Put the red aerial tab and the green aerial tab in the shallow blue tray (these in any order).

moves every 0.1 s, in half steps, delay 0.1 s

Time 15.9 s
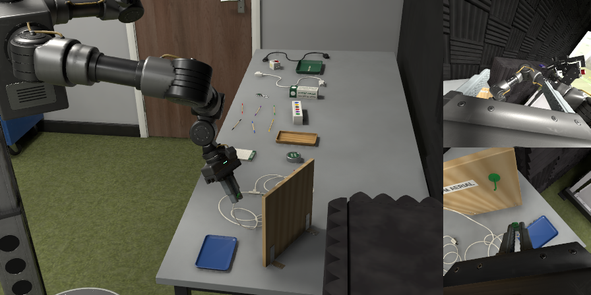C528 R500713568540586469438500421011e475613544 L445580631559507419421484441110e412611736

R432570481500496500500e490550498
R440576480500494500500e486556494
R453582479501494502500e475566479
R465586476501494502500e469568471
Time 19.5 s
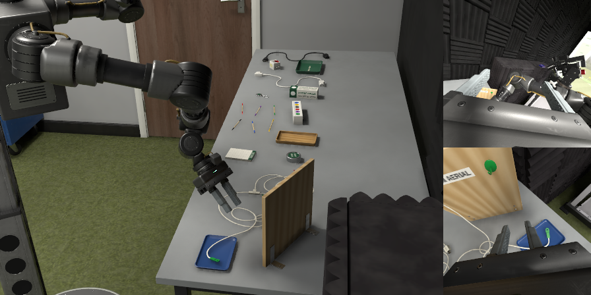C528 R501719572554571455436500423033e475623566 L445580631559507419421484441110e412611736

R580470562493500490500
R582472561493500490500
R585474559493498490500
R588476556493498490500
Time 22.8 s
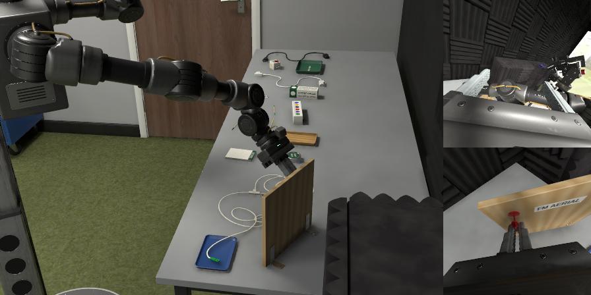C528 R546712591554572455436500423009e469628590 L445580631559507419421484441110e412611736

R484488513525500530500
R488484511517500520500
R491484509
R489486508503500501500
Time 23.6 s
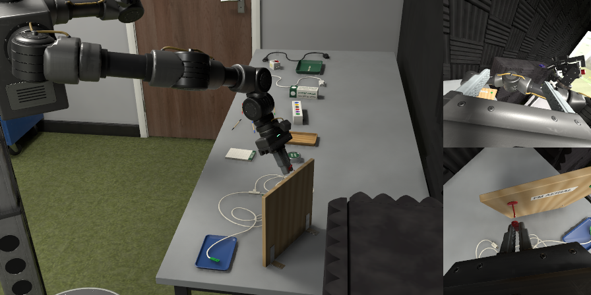C528 R540707596539587468436500423009e474619582 L445580631559507419421484441110e412611736

hold
hold
hold
hold
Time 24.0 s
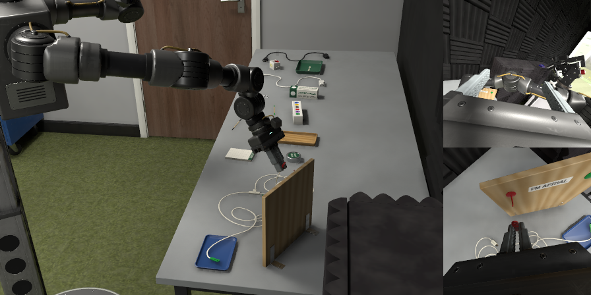C528 R537707599542584466436500423009e474619583 L445580631559507419421484441110e412611736

hold
R473506496
R445514490500498500500
R420524481500496500500
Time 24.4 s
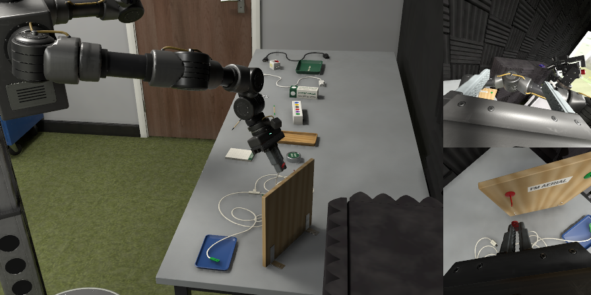C528 R535708599542584466436500423009e474619581 L445580631559507419421484441110e412611736

R406532472500496500500e505510441
R404540467500496500500e503508453
R403544465498496501500e500510466
R406550463499496503500e496522471
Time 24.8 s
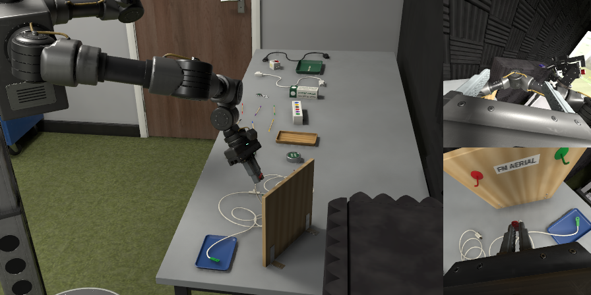C528 R517714593544584467439501421009e475620569 L445580631559507419421484441110e412611736

R410554461
R418560459500498500500
R421568456500496500500
R430574457500494500500
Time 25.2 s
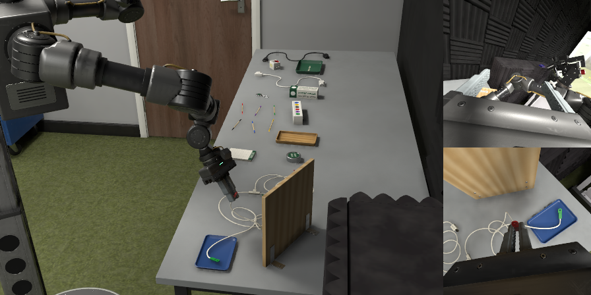C528 R498725585544584468440500420009e474627562 L445580631559507419421484441110e412611736

R443578460
R462576466500498500500
R480568474500498500500
R493552483
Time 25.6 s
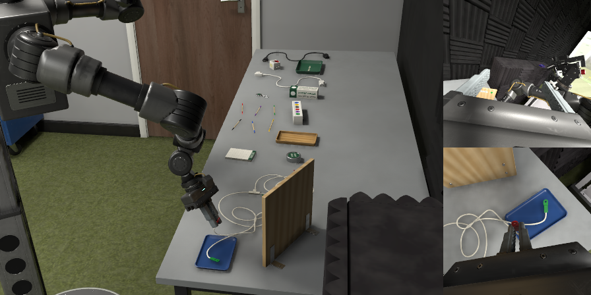C528 R486742577545584469443500418009e469639558 L445580631559507419421484441110e412611736

R501536488
R503524494
R504512498
R500504500
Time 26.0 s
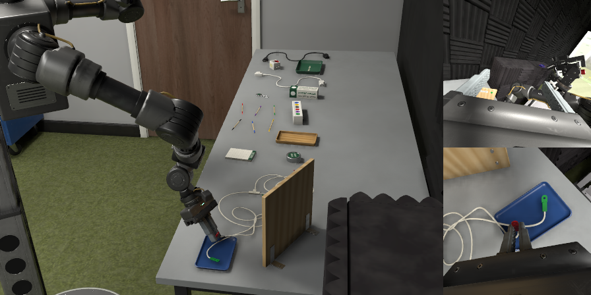C528 R485751574545584469443500418009e467643557 L445580631559507419421484441110e412611736

hold
hold
hold
R501494488
R501490479
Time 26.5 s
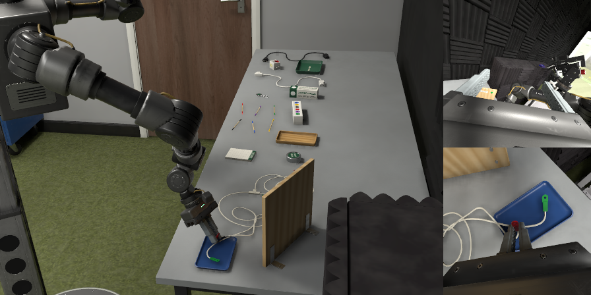C528 R485751574545584469443500418009e467644556 L445580631559507419421484441110e412611736

R500498475
R502508478500500500524
R501508488
R500502496
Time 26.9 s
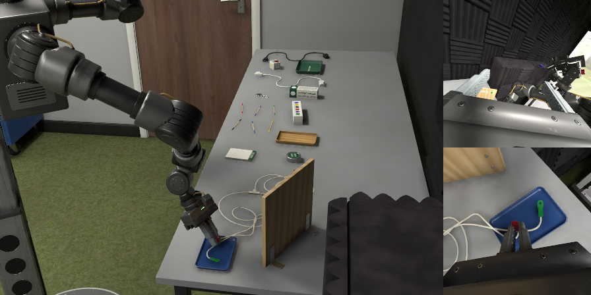C528 R485751569545584469443500418010e467642553 L445580631559507419421484441110e412611736

hold
R500496500
R500480500498500496500
R500458500495500494500
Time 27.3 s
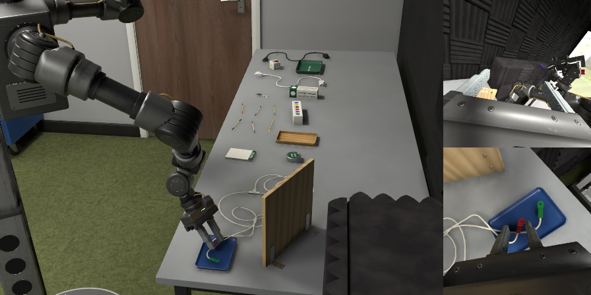C528 R485751569545584469443500418033e467642552 L445580631559507419421484441110e412611736

R496438502493500490500
R494426505491500487500
R489428510491500487500e512484548
R488438515491500487500e523456605
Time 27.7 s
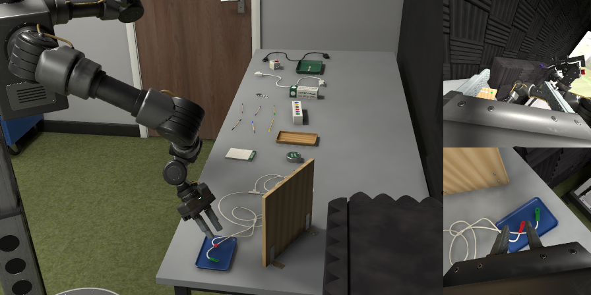C528 R485739569550579466443500418033e468640553 L445580631559507419421484441110e412611736

R489444513489500488500e524436636
R491450509490500489500e510444628
R490462507494502492500e498464596
R493478504495502496500e495482559
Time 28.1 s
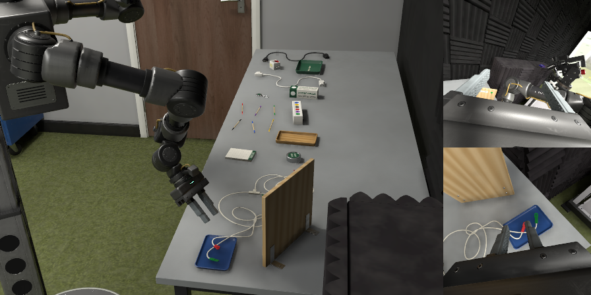C528 R482727572557573462444501417033e472629575 L445580631559507419421484441110e412611736

hold
hold
hold
hold
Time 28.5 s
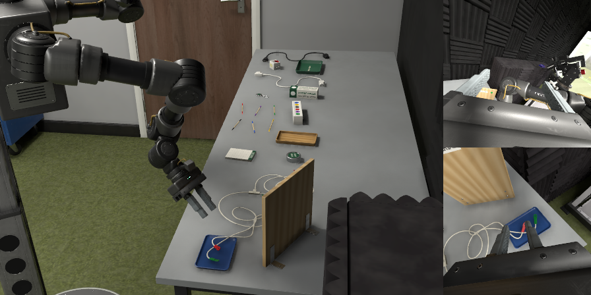C528 R481725572558571460444500417033e471627583 L445580631559507419421484441110e412611736

hold
hold
hold
hold
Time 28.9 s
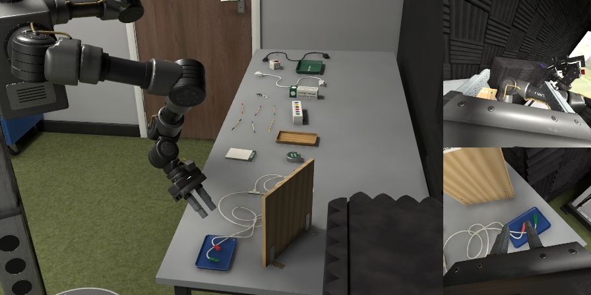C528 R481725572558571460444500417033e471627583 L445580631559507419421484441110e412611736

hold
hold
hold
hold
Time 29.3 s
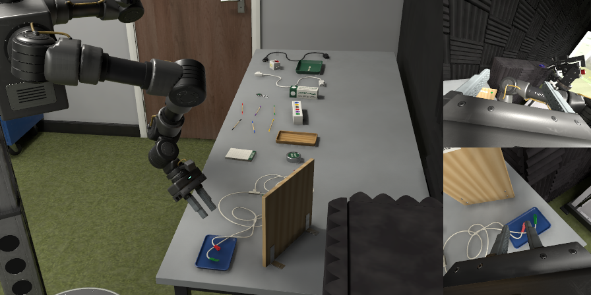C528 R481725572558571460444500417033e471627583 L445580631559507419421484441110e412611736

hold
hold
hold
hold
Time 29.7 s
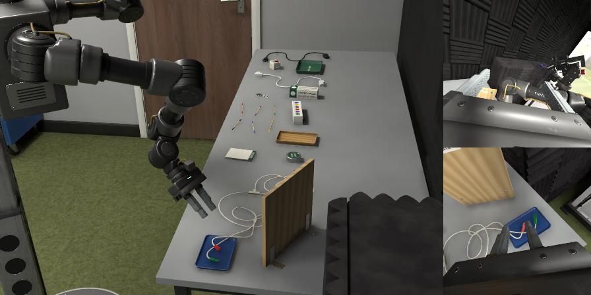C528 R481725572558571460444500417033e471627583 L445580631559507419421484441110e412611736

hold
